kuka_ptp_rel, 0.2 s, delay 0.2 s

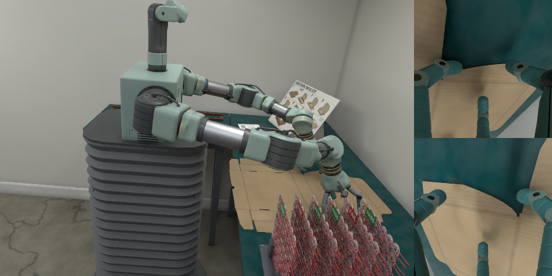R joints 85 19 -101 65 -130 73 65, 705 -134 35, 39 -2 -92, -79 51 -34, 108, tips 0 -63 147, 53 28 147, -55 31 147. L joints 77 22 -87 66 -140 79 80, 704 155 27, 39 -1 -92, 55 80 23, 68, tips 0 43 145, 34 -21 145, -37 -21 146. Torso joints 340. Base. Camera 197 -1026 661, 2 91 -41, 100 1 7

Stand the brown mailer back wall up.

R: PTP_REL {A1 -0.79, A2 -1.41, A3 0.34, A4 -3.75, A5 1.33, A6 -0.67, A7 -2.34}
R: GRIP(116.7)
R: SET_index({index_x -0.1, index_y 1.5, index_z -0.1})
L: PTP_REL {A1 -0.45, A2 -1.45, A3 0.33, A4 -3.83, A5 1.19, A6 -1.04, A7 -2.07}
L: GRIP(74.6)
L: SET_index({index_x 1.2, index_y -0.7, index_z 0.3})
SET_base({forward -31.3, left 1.6, turn_left -0.02})
